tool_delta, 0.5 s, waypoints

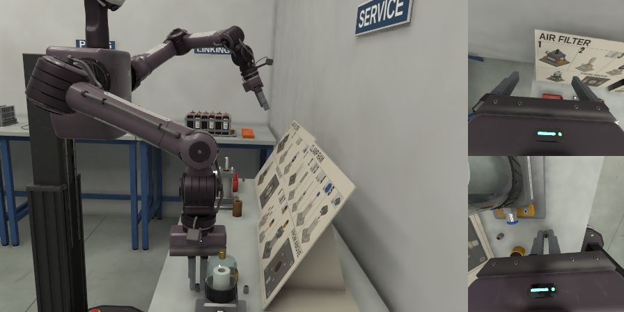R -59 437 689, 0 100 0, -100 0 -8, 9. L 125 138 1468, 45 89 2, 4 0 -100, 110. Base. Camera 462, 1 23 97, 100 -4 0

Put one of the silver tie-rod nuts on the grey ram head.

R406509432515519436491 L499500499 B500500500
